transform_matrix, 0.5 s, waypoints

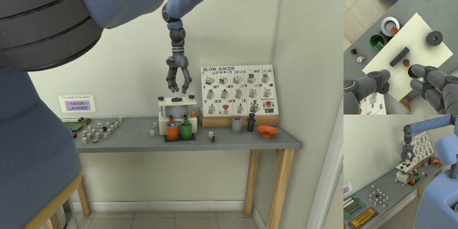R 812 -259 235, 0 -1 -100, 51 86 -1, 38, tips 0 -31 177, 15 29 178, -15 29 178. Base. Camera -116 -451 426, 91 24 -33, 24 -97 -4
matrix: -0.858 0.513 -0.001 0.812 0.513 0.858 -0.009 -0.259 -0.004 -0.008 -1.000 0.235; gripper: 0.038; thumb: 0.000 -0.031 0.177; index: 0.015 0.029 0.178; middle: -0.015 0.029 0.178
base: 0.000 0.000 0.000

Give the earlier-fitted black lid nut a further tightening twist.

matrix: -0.995 -0.103 0.004 0.801 -0.103 0.995 -0.007 -0.218 -0.003 -0.008 -1.000 0.238; index: 0.015 0.030 0.178; middle: -0.015 0.030 0.179
